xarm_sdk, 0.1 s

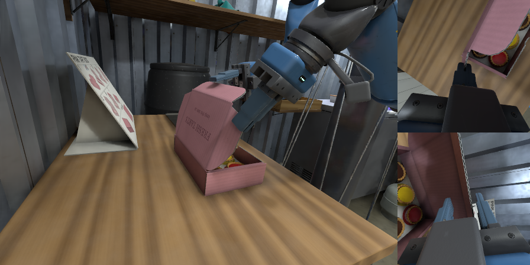R 543 -86 1022, 97 4 -24, 24 -4 97, 45. L 599 69 985, 33 -41 -85, -94 -16 -29, 2. Base. Camera 834 295 1068, -51 -80 -32, -85 52 7
right.set_servo_cartesian([542.9, -86.3, 1022.2, 103.9, -3.0, 91.8])
right.set_gripper_position(411)
left.set_servo_cartesian([599.3, 69.5, 985.1, -160.8, -26.3, -89.4])
left.set_gripper_position(15)
base.move(0.0, 0.0, 0.0)

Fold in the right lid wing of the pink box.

right.set_servo_cartesian([543.0, -85.3, 1029.1, 114.3, -4.7, 91.1])
left.set_servo_cartesian([599.4, 69.3, 985.3, -160.6, -26.5, -89.7])
left.set_gripper_position(3)
base.move(0.1, 0.0, 0.0)
